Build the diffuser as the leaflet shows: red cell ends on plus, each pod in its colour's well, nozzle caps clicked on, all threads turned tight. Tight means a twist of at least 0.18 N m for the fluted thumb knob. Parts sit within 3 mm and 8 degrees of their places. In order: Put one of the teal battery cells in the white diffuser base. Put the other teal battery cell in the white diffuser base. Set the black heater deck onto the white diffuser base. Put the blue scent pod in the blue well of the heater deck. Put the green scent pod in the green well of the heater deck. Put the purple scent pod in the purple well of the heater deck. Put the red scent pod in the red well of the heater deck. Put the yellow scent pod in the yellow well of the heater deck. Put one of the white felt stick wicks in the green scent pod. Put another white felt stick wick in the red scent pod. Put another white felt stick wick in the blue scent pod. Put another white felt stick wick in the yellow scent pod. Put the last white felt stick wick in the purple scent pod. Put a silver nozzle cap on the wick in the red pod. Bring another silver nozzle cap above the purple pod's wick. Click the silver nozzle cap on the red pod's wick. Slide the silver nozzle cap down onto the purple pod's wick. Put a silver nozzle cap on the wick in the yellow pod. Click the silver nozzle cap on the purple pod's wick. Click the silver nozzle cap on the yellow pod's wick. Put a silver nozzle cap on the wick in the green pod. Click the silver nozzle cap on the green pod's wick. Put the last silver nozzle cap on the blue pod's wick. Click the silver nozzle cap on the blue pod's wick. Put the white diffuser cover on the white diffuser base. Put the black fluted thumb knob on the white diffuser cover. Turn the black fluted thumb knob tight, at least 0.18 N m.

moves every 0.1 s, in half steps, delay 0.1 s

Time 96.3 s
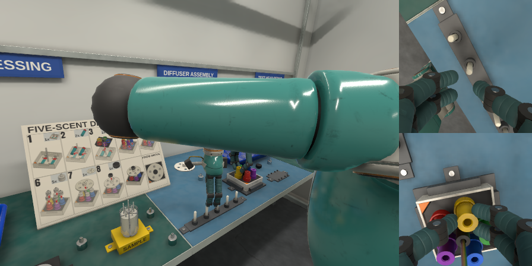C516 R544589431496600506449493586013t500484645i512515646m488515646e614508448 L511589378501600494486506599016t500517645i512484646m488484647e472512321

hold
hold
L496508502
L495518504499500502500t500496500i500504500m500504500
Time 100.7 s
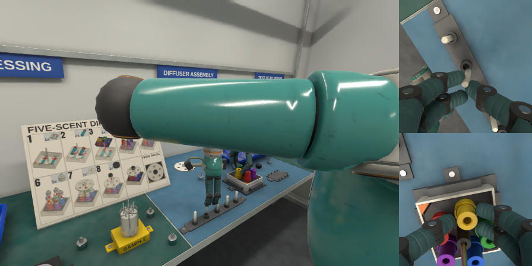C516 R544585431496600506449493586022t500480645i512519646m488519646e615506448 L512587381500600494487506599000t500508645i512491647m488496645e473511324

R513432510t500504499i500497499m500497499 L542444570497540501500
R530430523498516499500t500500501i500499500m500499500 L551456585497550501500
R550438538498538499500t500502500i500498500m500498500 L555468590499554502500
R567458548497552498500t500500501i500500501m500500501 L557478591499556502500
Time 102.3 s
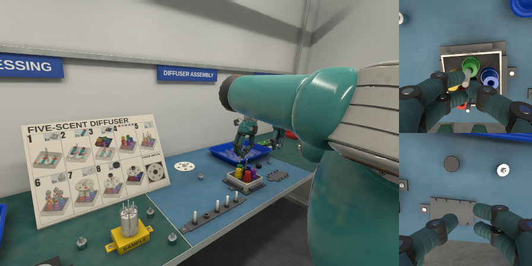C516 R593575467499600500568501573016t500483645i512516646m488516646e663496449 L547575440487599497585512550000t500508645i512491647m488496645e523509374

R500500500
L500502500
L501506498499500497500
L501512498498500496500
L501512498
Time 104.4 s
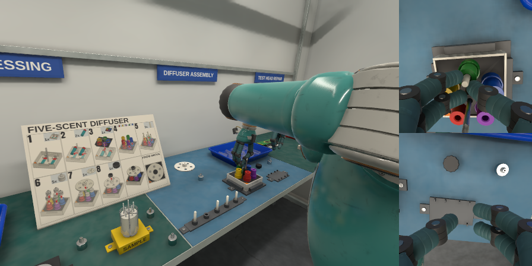C516 R593575467499600500568501573016t500483645i512516646m488516646e663496449 L547585439489599496586511550003t500511645i512489647m488494644e524515374

Lt500503500m500496501
Lm500496501
Lm500496501
Lt500501500m500497501
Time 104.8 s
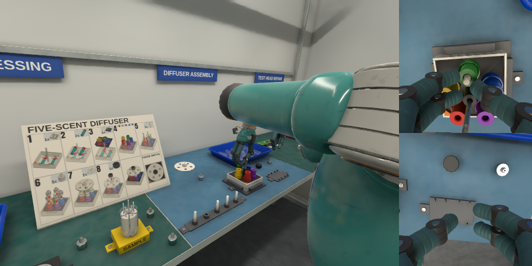C516 R593575467499600500568501573016t500483645i512516646m488516646e663496449 L547585439489599496586511550010t500514645i512486647m488489645e524515374

Lm500498501
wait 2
R498500499
R484498483500506500500 L500484500
R466496460501516498500e474492505 L500466500t500502500i500498499m500497500
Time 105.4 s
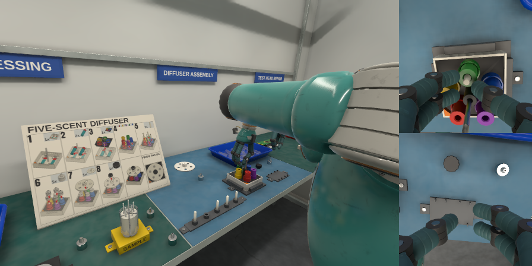C516 R593575467499600500569501573016t500483645i512516646m488516646e663496449 L547584439489599496586511550012t500515645i512486647m488487646e524515374

R449496441503528499500e457492509 L489448487500498500500
R440498430503538499500e444498510 L479442469499494497500
R435504423501544498500e433504510 L463456445499488497500i500499500
R432502423501546498500 L448472424500480500500
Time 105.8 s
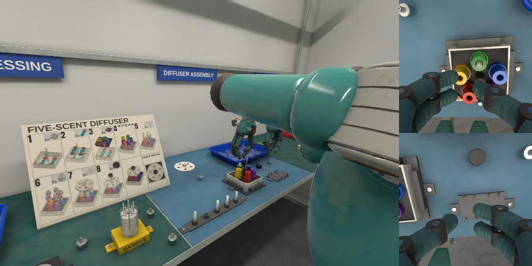C516 R579575451500600501586499551016t500483645i512516646m488516646e650495451 L543572433490599496583510555016t500517645i512484646m488484646e513507370

R435506423502544497500 L441496412499476497500
R434506424502544497500 L440508410499474497500
R434506424501546498500 L441516412499474497500
R436508425498546499500e413504489 L443522413498474499500
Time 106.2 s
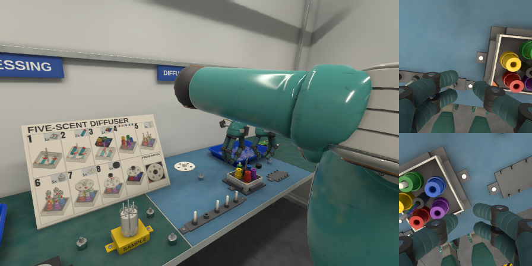C516 R565576434503600502598496519016t500483645i512516646m488516646e632497451 L530573413492600496571509570016t500517645i512484646m488484646e492506355

R436512425498544499500 L445526414498476499500
R436512425499544497500 L443526413499476497500
R436514425499544497500 L443530413499476497500
R436516425501544498500 L445532414499476497500e453502415
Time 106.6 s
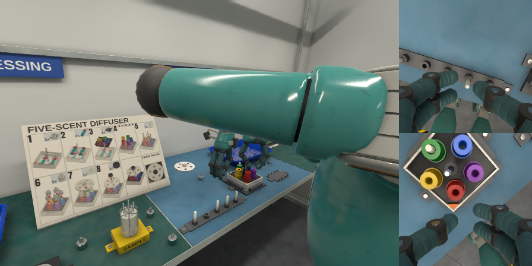C516 R550579417506600499599494486016t500483645i512516646m488516646e612500447 L517579394494600495557507582016t500517645i512484646m488484646e479508336

R439524427499544497500 L446532415500476500500
R441530428498542499500 L445532417500476500500
R449536441498530499500 L450532425501482498500
R463542456500514500500 L457528436501488498500
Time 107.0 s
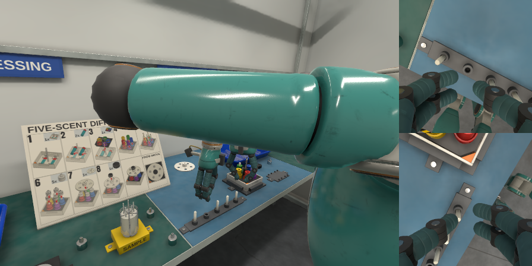C516 R538585402507600497590492458016t500483645i512516646m488516646e596505438 L505586375496600495542506590016t500517645i512484646m488484646e471509316

R481532477500506500500 L475518461
L491506488
hold
hold
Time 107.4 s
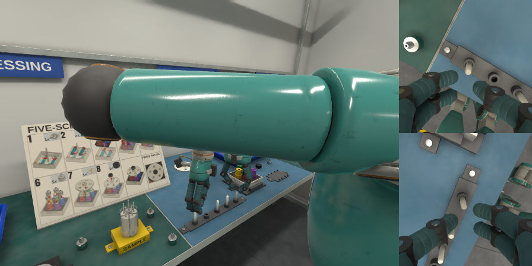C516 R535589399507600497589492455016t500483645i512516646m488516646e592508436 L502588370497600495540506591016t500517645i512484646m488484646e470509311

R500508500
R500518500t500504500i500496500m500496500
R500530500t500502499i500498499m500498499
R500534500t500505498i500496499m500496499
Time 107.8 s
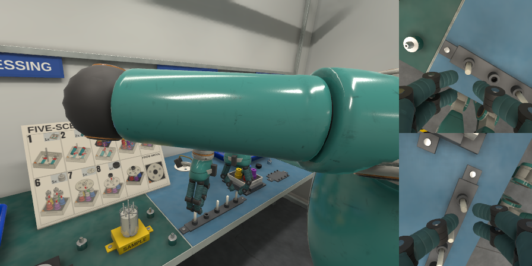C516 R535593399507600497589492456012t500485645i512514646m488514646e592510436 L502588370497600495540506591016t500517645i512484646m488484646e470509311

R500524500t500501500i500499500m500499500
R500508500t500503500i500498500m500498500 L500500500500498500500
Rt500503499i500498499m500497499
Rt500499500i500500501m500499500
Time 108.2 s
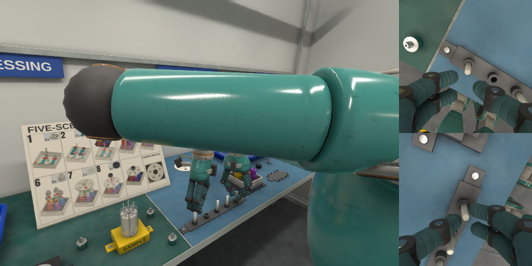C516 R535596399507600497589492456005t500489644i512512646m488511646e592512435 L502588370497600495539506592016t500517645i512484646m488484646e470509311

Rt500502499i500498499m500498499
Rt500501502i500497501m500498501
Rm500497501
Rt500502501i500497501
Rt500505500i500495500m500496500
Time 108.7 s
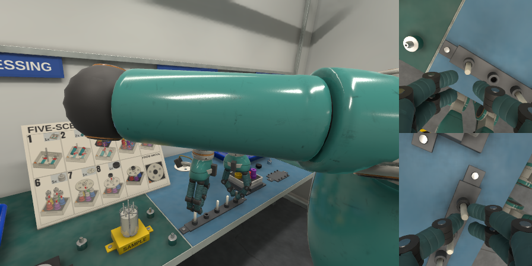C516 R535596399507600497589492456003t500490646i512510647m488509647e592512435 L502588370497600495539506592016t500517645i512484646m488484646e470509311

Rt500503500i500499500m500495500
Rt500502499i500498499m500499500
Rt500504497i500495497m500498498
hold
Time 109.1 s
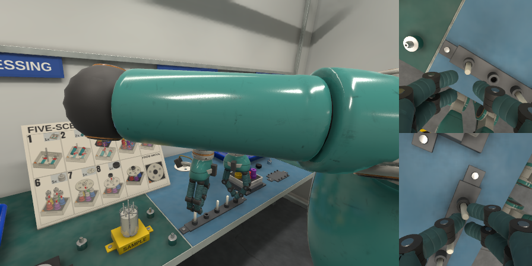C516 R535596399507600497589492456000t500491645i512509647m488506646e592512435 L502588370497600495539506592016t500517645i512484646m488484646e470509311

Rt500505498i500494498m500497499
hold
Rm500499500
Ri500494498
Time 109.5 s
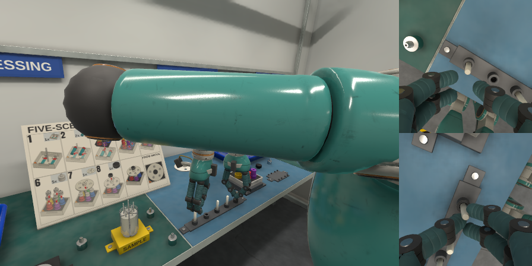C516 R535596399507600497589492456000t500492645i512509647m488504645e592512435 L502588370497600495539506592016t500517645i512484646m488484646e470509311

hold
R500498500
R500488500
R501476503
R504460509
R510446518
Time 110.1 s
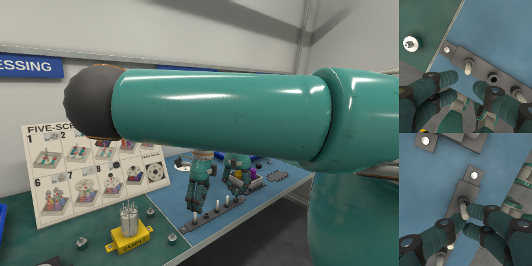C516 R535592399507600497589492456000t500492645i512509647m488504645e593509436 L502588370497600495539506592016t500517645i512484646m488484646e470509311

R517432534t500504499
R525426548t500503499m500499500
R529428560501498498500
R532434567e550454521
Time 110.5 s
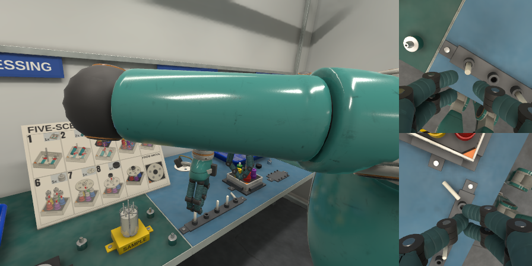C516 R540577408507600497589493456000t500495644i512505645m488505645e602500442 L502588370497600495539506592016t500517645i512484646m488484646e470509311

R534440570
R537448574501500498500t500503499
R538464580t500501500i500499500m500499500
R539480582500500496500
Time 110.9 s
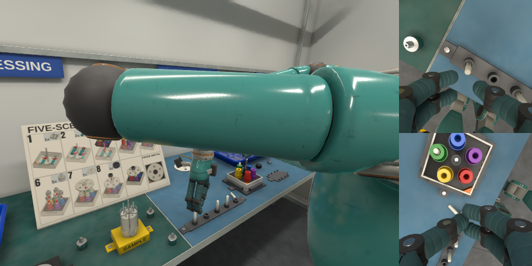C516 R547565424508600498590492456000t500495644i512505645m488505646e615493446 L502588370497600495539506592016t500517645i512484646m488484646e470509311

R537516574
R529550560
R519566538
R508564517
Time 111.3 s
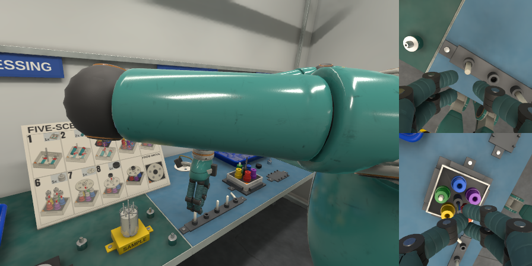C516 R555570439509600497589490456000t500494645i512505646m488505646e622498449 L502589370497600495539506592016t500517645i512484646m488484646e470509311

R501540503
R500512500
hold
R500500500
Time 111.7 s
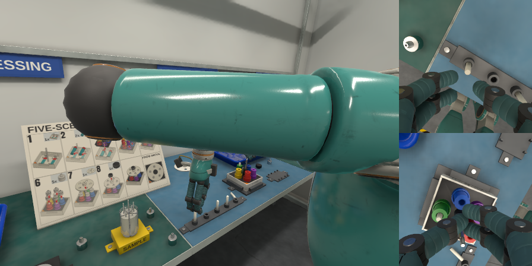C516 R555577440509600498589491456000t500494645i512505646m488505646e621500450 L502588370497600495539506592016t500517645i512484646m488484646e470509311

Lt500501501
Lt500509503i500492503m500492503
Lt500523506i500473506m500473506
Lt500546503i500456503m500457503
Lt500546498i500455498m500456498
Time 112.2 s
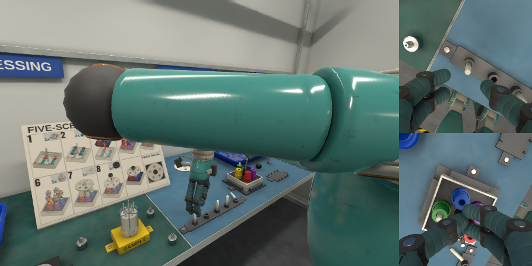C516 R555577440509600498589491456000t500494645i512505646m488505646e621500450 L502588370497600495539506592062t500539651i512461652m488461652e470509311

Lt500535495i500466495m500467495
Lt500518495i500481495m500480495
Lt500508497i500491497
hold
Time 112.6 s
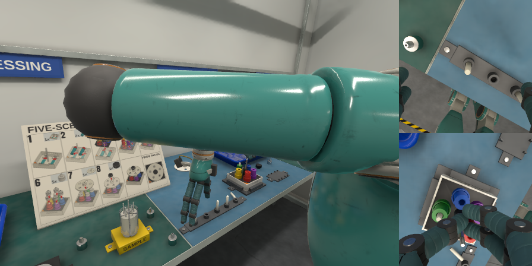C516 R555577440509600498589491456000t500494645i512505646m488505646e621500450 L502588370497600495539506592126t500574646i512428647m488428647e470509311

R505500503 L504500505500504500500t500497500i500503500m500504500
R530496512501500503500t500498500i500502500m500503500 L520498524499516497500t500488500i500512500m500512500
R559492522t500491501i500508501m500509501 L541494548500530496500t500488500i500512500m500512500
R581488533501500506500t500487501i500512501m500512501 L556492569500550493500t500490499i500511499m500511499
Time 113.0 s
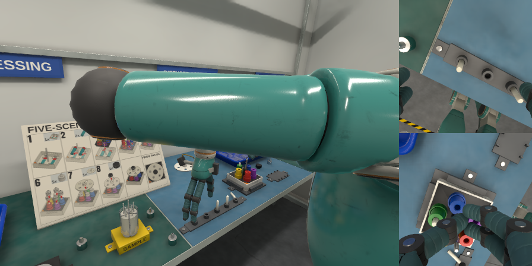C516 R562576442508600498590492456000t500492645i512507646m488507646e629499451 L507588376498600495550506586111t500564646i512437647m488437647e471510317

R594486539501500506500i500511501m500511501e605476505 L564492579498564492500t500493499i500511499m500511499
R598486539501502506500i500507500e607478498 L567492581498570492500t500495500i500511500m500512500
R596486538501502506500m500503500e608482489 L568492581498570492500t500495500i500512500m500513500
R596486538500500504500e608482481 L568492581497570493500t500494500i500513496m500513495
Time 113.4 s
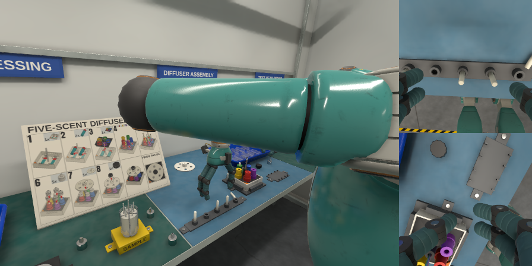C516 R580574450504600499589496455018t500482646i512517647m488517647e647495452 L519586391501600493583503556093t500558646i512448646m488449646e477512332

R596486538500500504500 L567492581496568495500t500492500i500512492m500512491
R588490533500500504500 L561494573496554495500t500491500i500514486m500514485
R570488527501500506500 L548492560498536496500t500491498i500512488m500512489
R538494514 L527496533499518497500t500491494i500511492m500511493
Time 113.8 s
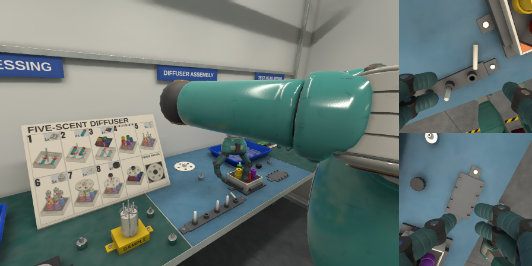C516 R602571459499600500589501455019t500481646i512518647m488518647e673492445 L534585410501599489599501511063t500547645i512468634m488468633e493514355

R510498504 Lt500491491i500510497m500510498
L497500501t500489487i500510499m500511499
Lt500488489i500506500m500506500
Lt500490493i500505500m500505500
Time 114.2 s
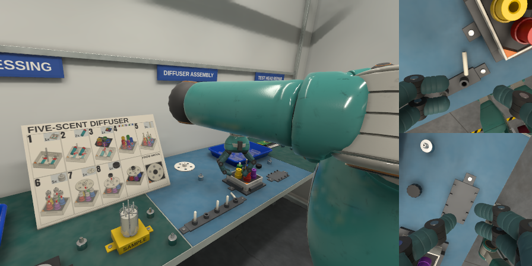C516 R603570459499600500590501455019t500481646i512518647m488518647e674492444 L535584411501599489600500509038t500533632i512478631m488480631e494514356

Lt500493497i500504500m500503500
Lt500494499
Lt500494500
L500512500t500493500
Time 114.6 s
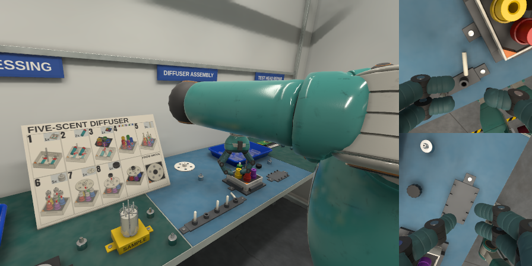C516 R603570459499600500589501455019t500481646i512518647m488518647e674492444 L535584411501599489600500509026t500525629i512482631m488482631e494514356

L500530500
L500544500t500500499i500501500
L500546500t500499499i500502499m500502499
L500536500i500501500m500501500
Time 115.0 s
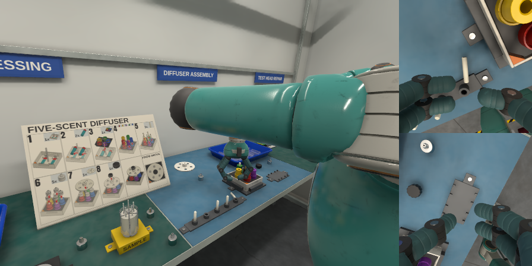C516 R603570459499600500589501455019t500481646i512518647m488518647e674492445 L535593411501599489600500509022t500521629i512483631m488483631e495519356

L500516500t500497499i500502499m500502499
L500504500t500498501i500499500m500499500
hold
hold
L499512502
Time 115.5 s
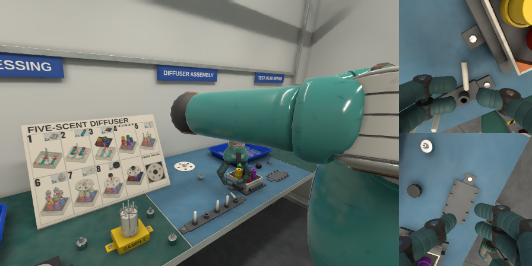C516 R603570459499600500589501455019t500481646i512518647m488518647e674492444 L535595411501599489600500509019t500519629i512483630m488483630e495520356

L497522501
L498526499502502501500
L500526500
L500524500500500500500
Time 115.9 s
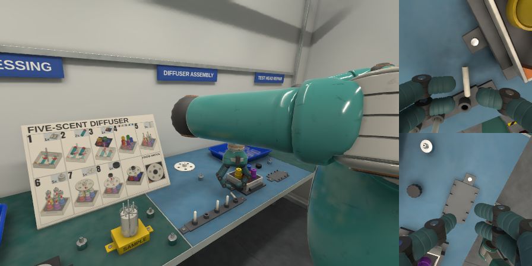C516 R603570459499600500589501455019t500481646i512518647m488518647e674492445 L535599411501599490600500508019t500519630i512483630m488483630e496523356

L500522500
L500518500
L500514500
hold
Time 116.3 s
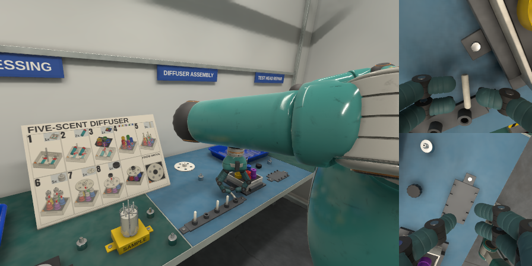C516 R603570459499600500589501455019t500481646i512518647m488518647e674492445 L535604411501599489600500509019t500519630i512483630m488483630e497525357

hold
hold
L500502500
L500504500
L500506500
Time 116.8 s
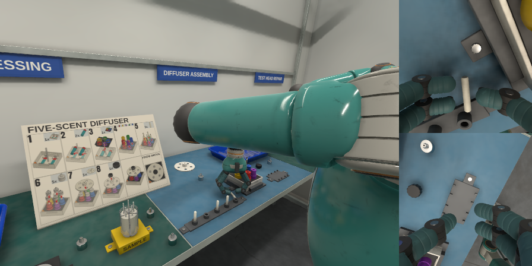C516 R603570459499600500589501455019t500481646i512518647m488518647e674492444 L535605411501599489600500509019t500519630i512483630m488483630e497526357

L500508500
L500508500
L500506500
L500506500
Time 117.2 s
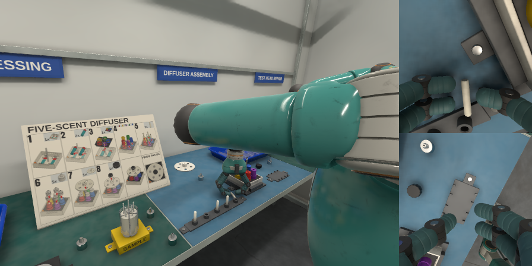C516 R603570459499600500589501455019t500481646i512518647m488518647e674492445 L535606411501599489600500509019t500519630i512483630m488483630e497526357

L500506500
L500506500
L500508500
L500500500
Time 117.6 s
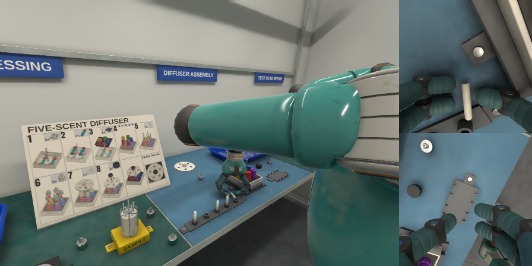C516 R603570459499600500589501455019t500481646i512518647m488518647e674492444 L535607411501599490600500509019t500519629i512483630m488483630e497527357

L500498500
Li500499502
hold
hold
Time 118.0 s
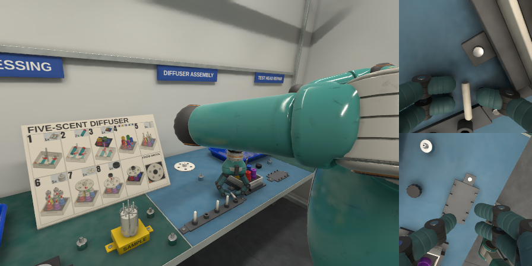C516 R603570459499600500589501455019t500481646i512518647m488518647e674492445 L535607411501599489600500509019t500519630i512483630m488483630e497527357

hold
Lt500495500i500505500m500505500
hold
Lt500495500i500505500m500505500
Lt500496500i500505500m500505500
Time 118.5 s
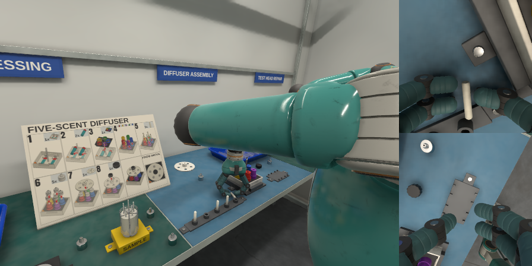C516 R603570459499600500589501455019t500481646i512518647m488518647e674492445 L535607411501599489600500509012t500515630i512486631m488486630e497527357

L503500499t500497500i500505500m500505500
Lt500497500i500505500m500505500
Lt500496500i500505500m500505500
L500502500t500500499i500500499m500500499
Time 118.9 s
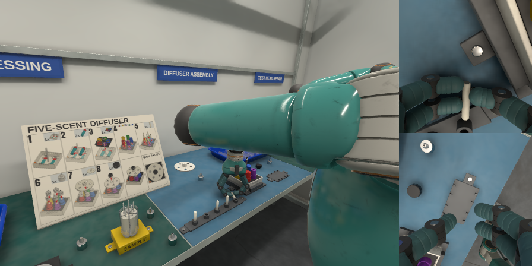C516 R603570459499600500589501455019t500481646i512518647m488518647e674492444 L535607411501599489600500509004t500512630i512491631m488491631e497527357

Lt500498497i500501498m500501498
L500504500
Lt500497498i500503499m500503499
hold
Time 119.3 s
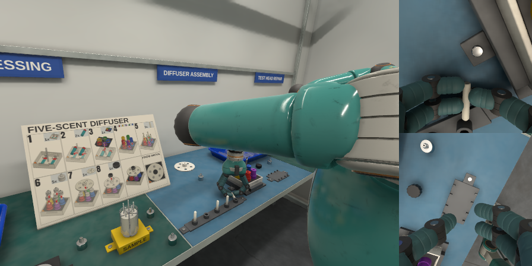C516 R603570459499600500589501455019t500481646i512518647m488518647e674492445 L535607411501599489600500509004t500511629i512491630m488491630e497527357

hold
L500502500
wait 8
L500492500
L502482501502500501500
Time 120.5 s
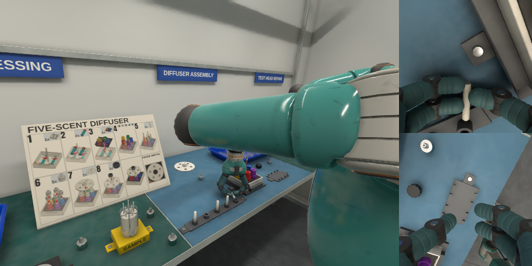C516 R603570459499600500589501455019t500481646i512518647m488518647e674492445 L535607411501599489600500509003t500512629i512491630m488492630e497527357

L504470505515500502500
L509464505529500502500
L512464507540496503500
L515466509545492504500
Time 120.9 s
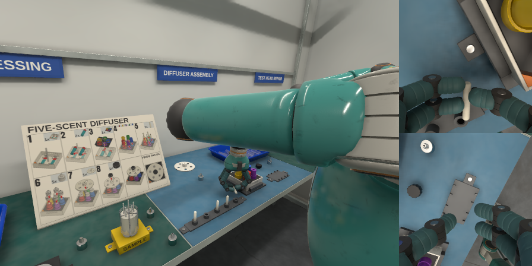C516 R603570459499600500589501455019t500481646i512518647m488518647e674492444 L537599413498600510600501510003t500512629i512491630m488492630e491522352

L515470509545490504500
L515474509544488506500
L517476510545488507500
L516478512546488509500
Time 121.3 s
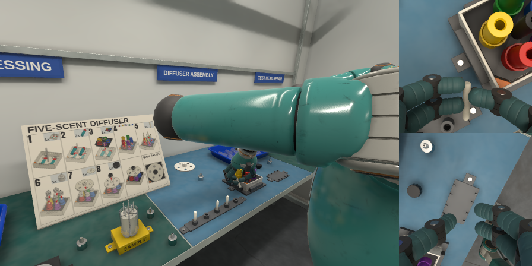C516 R603570459499600500589501455019t500481646i512518647m488518647e674492444 L540593416492590542598501518003t500512629i512491630m488492630e487522347

L516478512546488509500
L516478512543488510500
L513484510534490509500
L509490508525494506500
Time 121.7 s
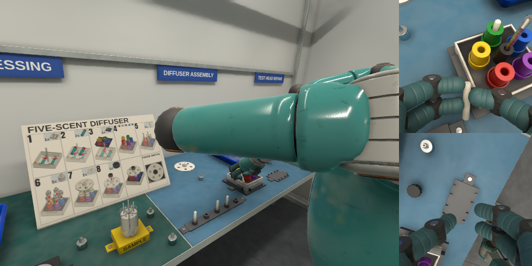C516 R603570459499600500589501455019t500481646i512518647m488518647e674492445 L543588419481572567596500527003t500512629i512491630m488492630e489529347

L507492507520496505500e513512510
L513492506520496505500e527446547
L513492506520494505500e559370588
L503490507521492508500e595344598
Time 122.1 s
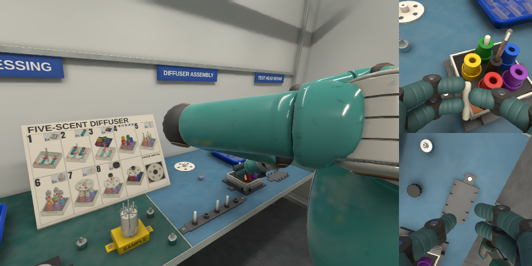C516 R603570459499600500589501455019t500481646i512518647m488518647e674492444 L546585420476560577595499530003t500512629i512491630m488492630e496517358

L498492508520490510500e609384579
L499490506521492508500e598436555
L505490508527490510500e590478544
L509488512536488515500e594512541
